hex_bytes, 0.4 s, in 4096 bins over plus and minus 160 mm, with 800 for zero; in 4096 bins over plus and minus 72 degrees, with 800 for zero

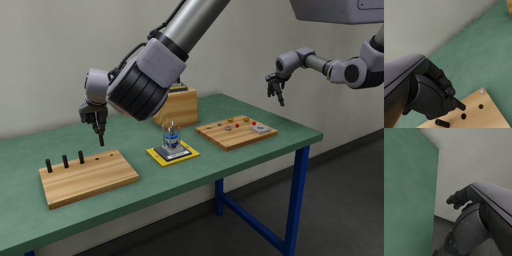R 369 420 1282, 20 98 10, -17 -7 98, 96, tips 15 -12 123, 26 105 124, 5 106 125, -16 106 122, -40 102 103. L -315 393 908, -5 100 6, 55 7 -83, 5, tips 15 -38 124, 21 -58 125, 5 -59 125, -12 -42 56, -28 -40 51. Base. Camera 1365, -1 40 92, 100 3 0

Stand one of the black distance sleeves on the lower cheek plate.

800800800800800800000800800800800800800800800800800800800800800800C1B8F864C8107F3745FFF8007C17E77FA81E7F58008137F47FE7F47F67FC7EF7F6800800800
